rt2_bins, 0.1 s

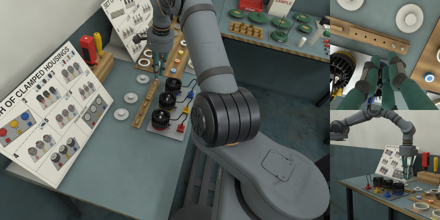R 439 -470 895, -1 1 -100, 87 -50 -2, 17. Base. Camera 272 210 1521, 10 -62 -78, -96 -28 10

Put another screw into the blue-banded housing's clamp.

0 130 126 118 128 128 128 222 128 128 128
